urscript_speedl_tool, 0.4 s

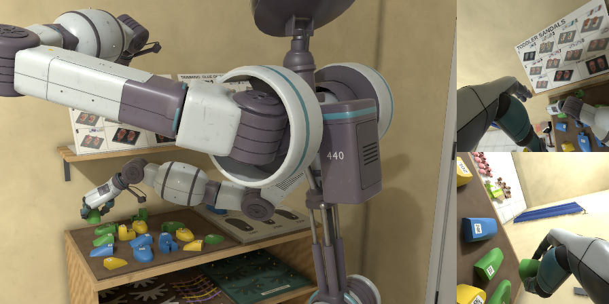R -495 577 1527, -39 74 55, -82 -1 -57, 23, tips 22 28 153, 23 86 154, 9 55 79. L -349 168 1348, 0 100 0, 77 0 -64, 119, tips 22 14 152, 30 -130 154, 6 -130 154. Camera 688, 0 22 98, 100 0 0

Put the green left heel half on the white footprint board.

speedl(in_tool([0.021, -0.275, -0.026, 0.02, 0.01, 0.02]), a=5) # right
rq_move(239) # right
set_thumb([0.000, 0.000, 0.000]) # right
set_index([0.000, 0.000, 0.000]) # right
set_middle([0.000, 0.000, 0.000]) # right
speedl(in_tool([0.000, 0.000, 0.000, 0.00, 0.00, 0.00]), a=5) # left
rq_move(0) # left
set_thumb([0.000, 0.000, 0.000]) # left
set_index([0.000, 0.000, 0.000]) # left
set_middle([0.000, 0.000, 0.000]) # left
